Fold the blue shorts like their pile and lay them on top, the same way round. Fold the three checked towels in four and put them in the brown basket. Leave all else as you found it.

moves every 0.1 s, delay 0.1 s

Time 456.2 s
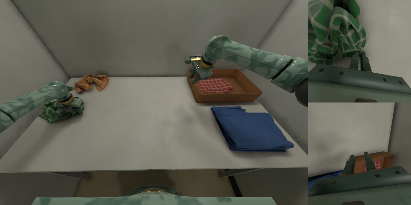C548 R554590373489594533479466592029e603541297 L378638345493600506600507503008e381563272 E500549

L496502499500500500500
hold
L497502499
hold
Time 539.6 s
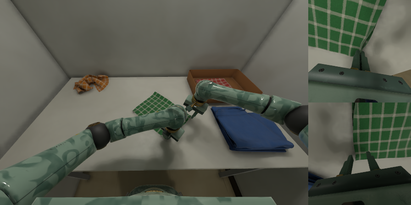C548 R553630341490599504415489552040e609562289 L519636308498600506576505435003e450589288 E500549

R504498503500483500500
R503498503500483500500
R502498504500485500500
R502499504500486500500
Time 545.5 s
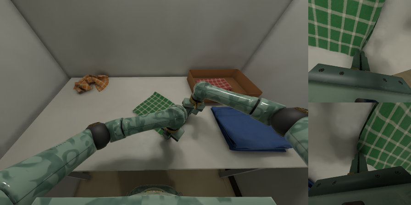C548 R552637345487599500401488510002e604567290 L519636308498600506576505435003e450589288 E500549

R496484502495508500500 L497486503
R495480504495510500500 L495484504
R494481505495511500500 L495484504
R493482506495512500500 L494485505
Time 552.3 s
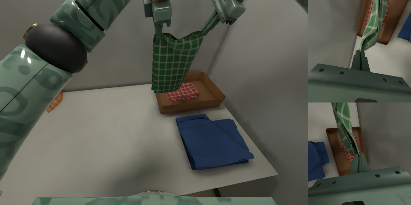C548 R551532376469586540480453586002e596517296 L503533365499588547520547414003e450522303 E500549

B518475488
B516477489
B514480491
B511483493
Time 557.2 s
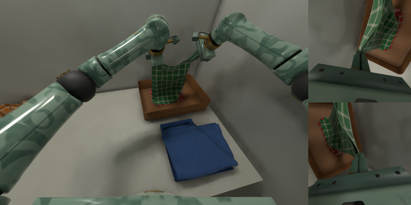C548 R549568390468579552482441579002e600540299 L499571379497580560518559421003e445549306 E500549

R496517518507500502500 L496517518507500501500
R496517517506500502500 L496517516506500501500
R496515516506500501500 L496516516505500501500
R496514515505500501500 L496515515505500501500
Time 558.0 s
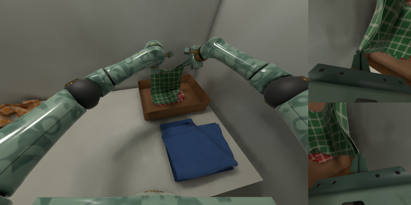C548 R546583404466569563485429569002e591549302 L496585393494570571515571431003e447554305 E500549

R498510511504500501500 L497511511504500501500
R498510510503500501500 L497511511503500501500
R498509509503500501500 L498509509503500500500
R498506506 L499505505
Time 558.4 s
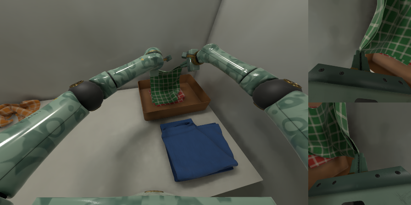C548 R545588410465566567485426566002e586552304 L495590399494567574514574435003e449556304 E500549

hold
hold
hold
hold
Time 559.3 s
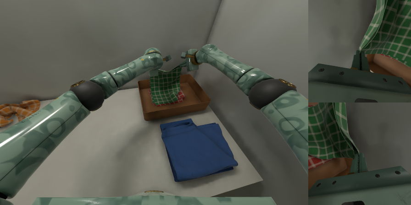C548 R545587411465565567485425565002e584552304 L495589400494566575515575435003e450555304 E500549

R500482497498500500500 L500485497
R500482497498500500500 L501484497498500500500
R501480497498500499500 L500484497498500500500
R500480497498500499500 L500484497498500499500
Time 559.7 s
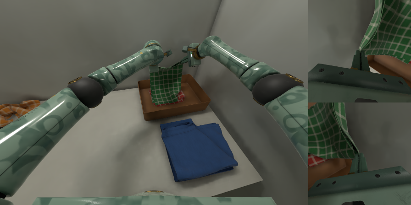C548 R545579410466567565485427567002e585548305 L495583399494568573515573433003e450553305 E500549

R500482497498500499500 L500485497498500499500
R500484497498500500500 L501487497498500500500
R500486498498500500500 L501488498498500500500
R500488498 L500490498
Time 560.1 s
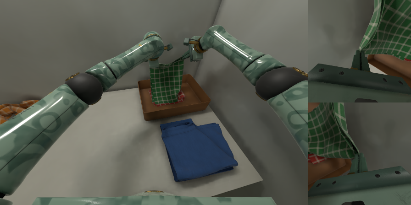C548 R545572409466570563484429569002e584544305 L495578398495571570515570431003e450550305 E500549

R500493499 L500493499
R500496499 L500497499
hold
hold
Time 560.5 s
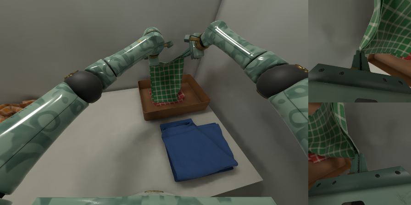C548 R545570409466570563484430570002e584542305 L495575398495571570516570430003e451548306 E500549

hold
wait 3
R501496495498500499500 L501495495498500500500
R502492490497500499500 L501491490497500499500
R503489488497500499500 L502489487497500499500
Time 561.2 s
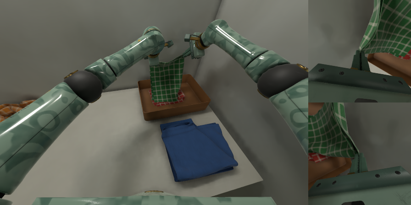C548 R546569408467572562483431571002e584542305 L496574396495573569516568429003e451548305 E500549

R503489487496500500500e509491497 L502489487497500499500
R503489486496500500500e510489498 L503488487496499500500
R503488485496500499500 L503487485496500500500
R503488483495500499500 L504486483495500499500
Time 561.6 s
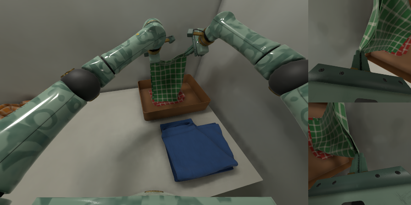C548 R547565402468575558483435574002e589538304 L497570391496576565517565426003e450547306 E500549

R503486482495500499500 L502485482495500499500
R504486481494500499500 L503485481495500499500
R505486480494500499500 L504485480494500499500
R504485479494500499500 L505484479494500499500
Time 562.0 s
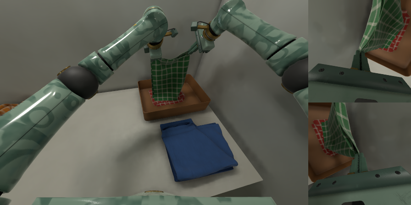C548 R549559395469580552482441579002e593535302 L498564383497580560518559421003e449545306 E500549

R504485479494500499500 L505484478494500499500
R504485479494499499500 L504483479494500499500e501487501
R504485480495499499500 L504483480494500499500
R504484481495500499500 L503483481495500499500
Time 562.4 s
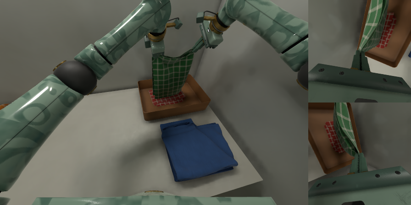C548 R551553386470584545481448583002e597531300 L501557375499585553519552417003e449541306 E500549

R504485482495500499500 L503483482496500499500
R503487483496500499500 L503486483496500499500
R503491483497500499500 L503490483496500499500
R503495484497500499500 L503495484497500500500
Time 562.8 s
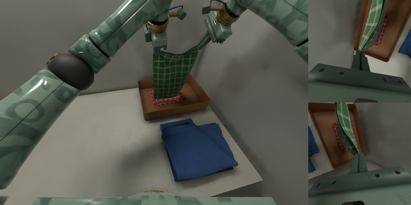C548 R552547379471587540481453586002e600527298 L502551367500588547520546414003e449537306 E500549

R503498484497500499500 L503498484497500500500
R503499484497500499500 L503499484497500500500
R503500485 L503499485497500500500
R502500490498500500500 L502499490
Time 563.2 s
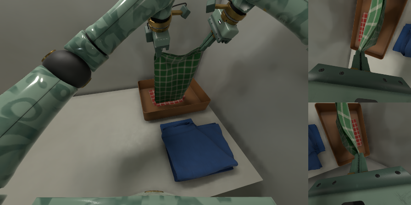C548 R554547372473589537480457588002e604525295 L504550361500590544520543412003e448535306 E500549

hold
hold
hold
R499499499 L500499499500500499500
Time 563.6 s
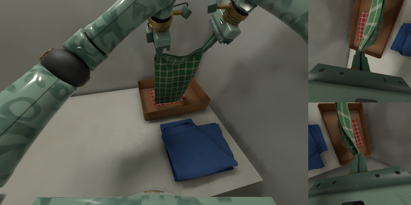C548 R554547371473589536480458589002e605525294 L504550359500590543520542411002e447534306 E500549

hold
hold
hold
hold
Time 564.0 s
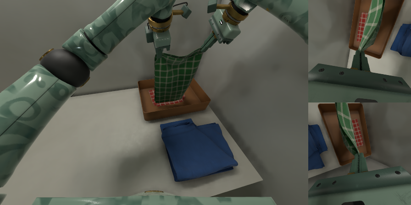C548 R554547371473589536480458589002e605525294 L504550359501590543520542412002e447534306 E500549

hold
hold
hold
hold
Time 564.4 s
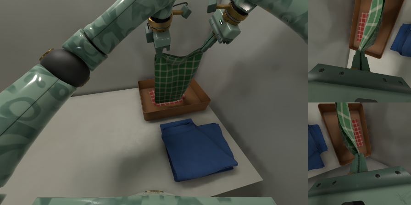C548 R554547371473589536480458589002e605525294 L504550359501590543520542412002e447534306 E500549

hold
hold
hold
hold
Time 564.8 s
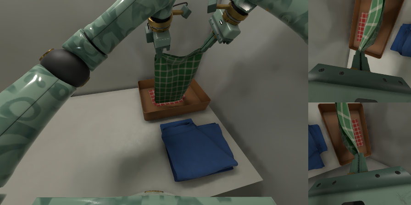C548 R554547371473589536480458589002e605525294 L504550359501590543520542412002e447534306 E500549

hold
hold
hold
hold
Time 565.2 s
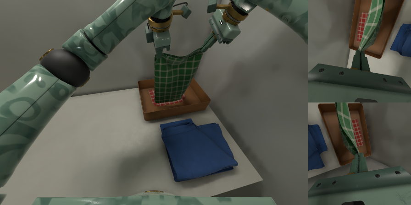C548 R554547371473589536480458589002e605525294 L504550359501590543520542412002e447534306 E500549

hold
R500505500501500499500 L500506499
R500511500 L500513500
R500514501501501498500 L500515501
R499512503 L499513503501500501500
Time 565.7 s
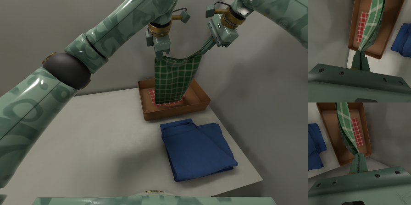C548 R554550371474589537480458588002e606527294 L504553360501590543520542412002e447536307 E500549

R498511508502500499500 L498511507502500501500
R497509513504500501500 L497509513503500501500
R496509518505500501500 L497509518504500500500
R495509520505500501500 L496509520506500501500
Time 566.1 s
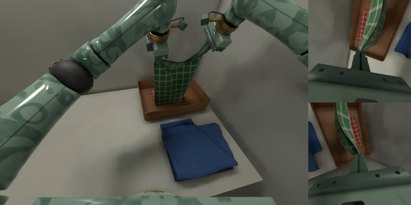C548 R553555375474588540480454587002e605530296 L503558364500589546520545413003e447540307 E500549

R494508522506500501500 L495508522507500501500
R494507522507500502500e492506506 L494508523507500501500
R495508523508500502500 L495508523507500501500
R495510523508500501500 L495510523507500501500
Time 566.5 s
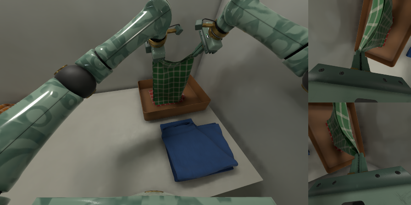C548 R551558385472584548481447582002e601533298 L501562374498584554519553417003e447544306 E500549

R495511523507500501500 L495511523508500501500
R495511522507500502500 L495511522508500501500
R495512521508501502500 L495512521508500502500
R495512520508501502500 L496512520507500502500
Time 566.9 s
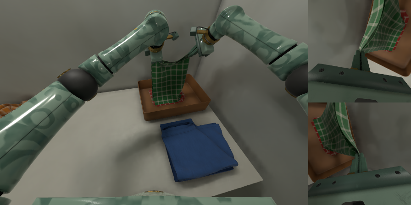C548 R549564395471578556482438577002e596537301 L499567383496578562517562423003e448547306 E500549

R496512519507500502500 L496512519507500501500
R496512517507500501500 L496512517507500501500
R496511516506500501500 L496512515506500501500
R497511514506500501500 L497511513505500500500
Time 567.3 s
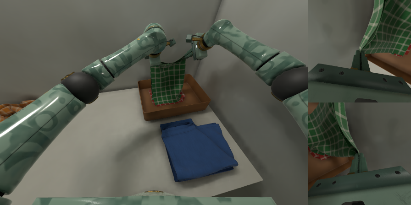C548 R547569403469571563484431570002e592542302 L497573391494572569516569429003e448549306 E500549

R498511512505500501500 L497511512505500501500
R498511510504500501500 L498511511505500501500
R497509509504500501500 L499510509504500501500
R498509508504501501500 L498510508503500500500
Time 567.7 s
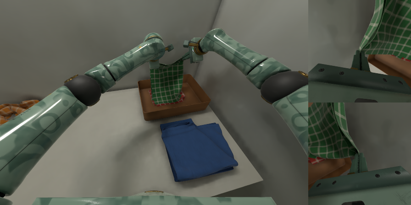C548 R545574408468567567485426566002e588546304 L495578397493567574515574434003e449551305 E500549

R499506505 L499505504502500500500
R499501501501500500500
L500499499
hold
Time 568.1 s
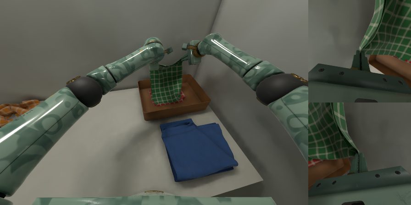C548 R545576410468565569485424564002e587548304 L495580398493566575515575436003e449552305 E500549

hold
hold
L500499499501500500500
hold
hold
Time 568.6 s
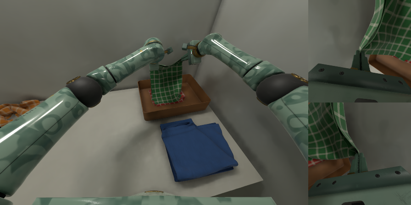C548 R545576410468565569485424564002e587548304 L495580398493565575515576436003e449552305 E500549

hold
R500496501 L499496501
R499492503 L499493503
R499490503 L500492503499501500500
R499490503499500500500 L499492503
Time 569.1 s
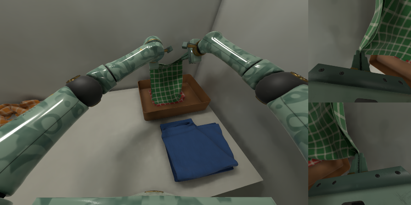C548 R545574411468565569485425564002e586547304 L495578399493565575514575436003e450552305 E500549

R499490503 L499492503500500499500
R499490503 L499492503
R499493502500500499500
hold
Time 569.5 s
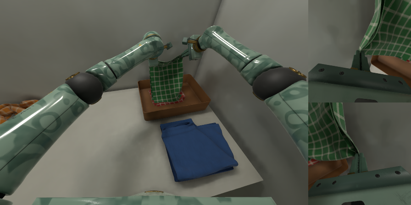C548 R545571412468566568485425565002e583544306 L494576401494566575515575435003e451549305 E500549

L500499500
L500499500
hold
hold
hold
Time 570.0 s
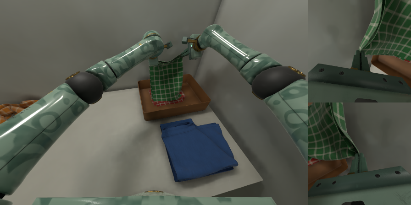C548 R544571412468566568485425565002e582544306 L494575401494566575515575435003e451549305 E500549

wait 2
R501493501 L500500501500500501500
R501487503501501501500 L500501502501499501500
R500488503502501501500 L500502503501499501500
R499494502 L499504503501499501500
R499502502502500500500 L499505503502500501500
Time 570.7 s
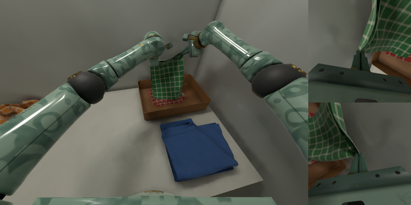C548 R545567414468565569486425564002e581542306 L494576402493566575515575436003e453548305 E500549

R499508503502500501500 L499508502503500501500
R499514503503500501500 L499509502
R499518502 L499510502502500500500
R499519501503500500500 L500512501503500500500
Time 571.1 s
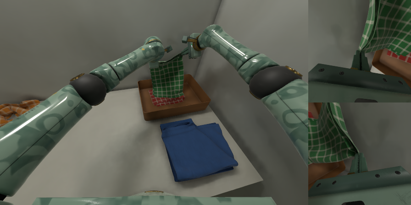C548 R544570415468563571487423562002e580545306 L494579403492563577514577438003e453550305 E500549

R499519500503500500500 L500513500503500501500
R500519499502500501500e504509497 L499513500503500501500
R500519499502500501500 L500513500
R500519499 L500514499501500500500
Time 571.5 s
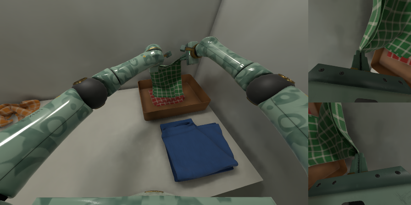C548 R544579415468560573487421559002e581550305 L494585404491560579513580441003e453553304 E500549

R500520497 L500515497
R501518493497500499500 L501516493498500499500
R503517488495500499500 L502516488495500499500
R504517483494500499500 L503516484494500499500
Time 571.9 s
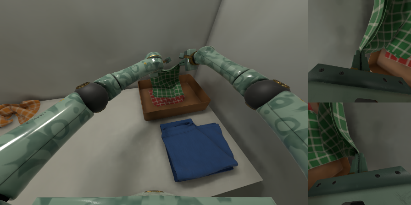C548 R544588414468560573487421560002e582554304 L494592403491561579513579440003e453557304 E500549

R504517481493500499500 L504517481493500499500
R503517482493500499500 L503516482494500499500
R502517484494499499500 L503515484494500499500
R503516484495499498500 L502515485494500499500
